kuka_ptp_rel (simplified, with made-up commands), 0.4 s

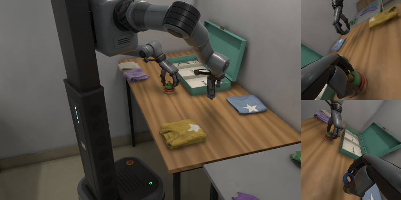R joints -45 98 5 128 98 -19 -35, 365 -356 100, 1 0 -100, 69 73 0, 33, tips 17 21 124, 26 70 125, 6 70 125, -14 42 56. L joints 15 32 -66 119 21 -57 8, 351 -65 47, 0 -1 -100, -39 92 -1, 42, tips 17 -14 124, 26 -73 125, 6 -72 125, -14 -43 56. Torso joints 721. Base. Camera -523 -1154 725, 49 72 -48, 81 -58 -5

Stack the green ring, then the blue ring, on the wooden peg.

R: GRIP(18.2)
L: PTP_REL {A1 -0.19, A2 -0.08, A3 -0.18, A4 -0.64, A5 -0.20, A6 0.64, A7 -0.16}
L: GRIP(41.6)
L: SET_thumb({thumb_x -1.2, thumb_y 13.0, thumb_z 1.1})
L: SET_index({index_x 0.4, index_y -5.6, index_z 0.9})
L: SET_middle({middle_x 0.0, middle_y -5.5, middle_z 1.9})
